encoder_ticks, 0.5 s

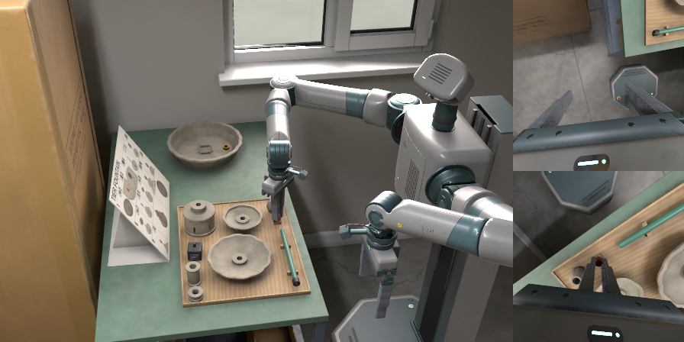R joints 87 40 -97 122 -97 84 -56, 494 -158 40, 0 0 -100, 65 76 0, 14. L joints 0 116 11 139 115 -77 49, 346 392 233, 0 0 -100, 0 -100 0, 128. Torso joints 645. Base. Camera 757 1366 1321, -10 -81 -58, -99 12 0
3038,2497,950,3440,949,3006,1409,14,2048,3371,2171,3631,3360,1172,2603,128,645,0,0,2048

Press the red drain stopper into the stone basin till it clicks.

3130,2529,989,3444,1061,3053,1409,0,2054,3374,2175,3627,3370,1167,2599,128,639,0,0,2048
